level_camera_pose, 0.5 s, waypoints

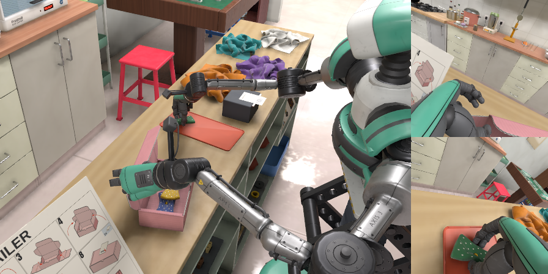R -46 854 1264, -1 100 -1, -41 0 91, 29, tips 15 22 125, 24 65 126, 7 66 126, -10 40 66, -22 40 59. L -138 670 746, -19 65 73, 95 -8 31, 40, tips 15 -19 124, 24 -74 125, 6 -74 125, -10 -40 66, -21 -39 60. Base. Camera 873, 3 59 80, 100 -5 0
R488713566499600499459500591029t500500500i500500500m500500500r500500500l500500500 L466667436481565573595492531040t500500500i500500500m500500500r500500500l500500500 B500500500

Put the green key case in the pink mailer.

R489714566500600499459501591008t500503500i500488499m500490499 L465667436l500499500
